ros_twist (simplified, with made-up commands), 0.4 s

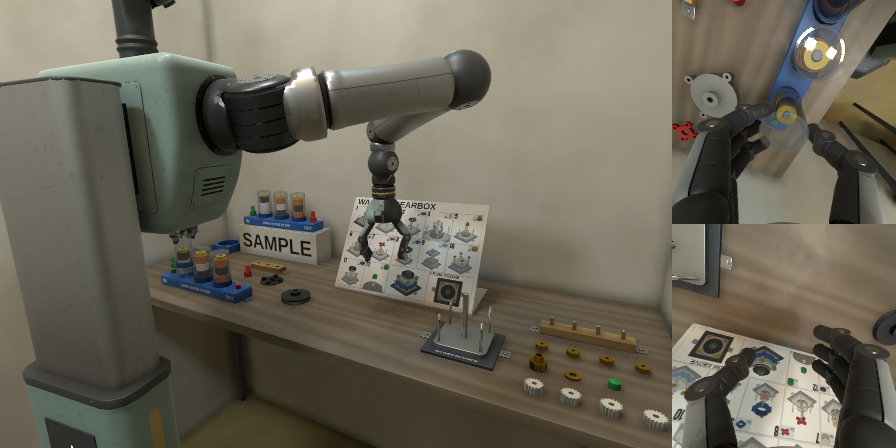R 460 -324 983, 0 -1 -100, -20 98 -1, 66, tips 0 -43 145, 23 41 146, 0 42 146, -23 41 146. L 443 344 989, 2 1 -100, -98 -18 -2, 48, tips 0 34 144, 23 -23 146, 0 -32 147, -23 -24 146. Base. Camera -486 -590 1291, 90 38 -22, 38 -92 -3

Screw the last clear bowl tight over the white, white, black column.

right_twist: {linear: {x: 0.000, y: 0.000, z: 0.000}, angular: {x: 0.00, y: 0.00, z: 0.00}}
right_gripper: {position: 0.066}
right_thumb: {thumb_x: 0.000, thumb_y: 0.000, thumb_z: 0.000}
right_index: {index_x: 0.000, index_y: 0.000, index_z: 0.000}
right_middle: {middle_x: 0.000, middle_y: 0.000, middle_z: 0.000}
right_ring: {ring_x: 0.000, ring_y: 0.000, ring_z: 0.000}
left_twist: {linear: {x: -0.001, y: 0.000, z: -0.032}, angular: {x: 0.00, y: 0.00, z: 0.00}}
left_gripper: {position: 0.033}
left_thumb: {thumb_x: 0.000, thumb_y: 0.000, thumb_z: 0.000}
left_index: {index_x: 0.000, index_y: 0.000, index_z: 0.000}
left_middle: {middle_x: 0.000, middle_y: 0.000, middle_z: 0.000}
left_ring: {ring_x: 0.000, ring_y: 0.000, ring_z: 0.000}
cmd_vel: {linear: {x: 0.000, y: 0.000}, angular: {z: 0.000}}
